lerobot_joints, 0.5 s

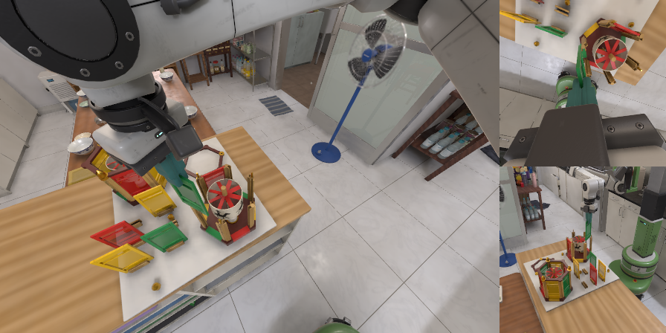R joints 31 108 -83 127 108 -85 64, 718 187 1169, 1 0 -100, 53 -85 1, 4. Torso joints 492. Base. Camera 508 158 1407, 54 -31 -78, -49 -87 0
{"j1.pos": 31.2, "j2.pos": 108.0, "j3.pos": -83.1, "j4.pos": 126.8, "j5.pos": 108.0, "j6.pos": -84.7, "j7.pos": 63.7, "grip.pos": 4, "t1.pos": 491.9, "forward.pos": 0.0, "left.pos": 0.0, "turn_left.pos": 0.0}

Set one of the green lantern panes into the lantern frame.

{"j1.pos": 33.8, "j2.pos": 107.7, "j3.pos": -82.5, "j4.pos": 129.8, "j5.pos": 108.5, "j6.pos": -84.5, "j7.pos": 65.0, "grip.pos": 0, "t1.pos": 492.0, "forward.pos": -0.2, "left.pos": 0.1, "turn_left.pos": 0.0}
